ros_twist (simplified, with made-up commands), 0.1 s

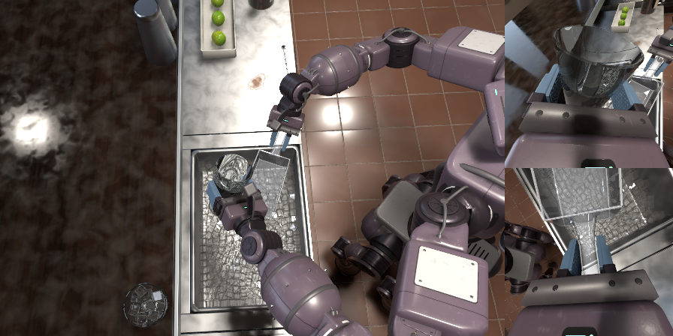R 580 247 958, -23 60 -76, 91 40 5, 26. L 546 478 1149, 89 -35 -29, -45 -80 -40, 79. Camera 306 654 2058, 24 -25 -94, -74 -67 -1

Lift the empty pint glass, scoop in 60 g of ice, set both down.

right_twist: {linear: {x: 0.000, y: 0.000, z: 0.000}, angular: {x: 0.00, y: 0.00, z: 0.00}}
right_gripper: {position: 0.000}
left_twist: {linear: {x: 0.000, y: 0.000, z: 0.000}, angular: {x: 0.00, y: 0.00, z: 0.00}}
left_gripper: {position: 0.069}
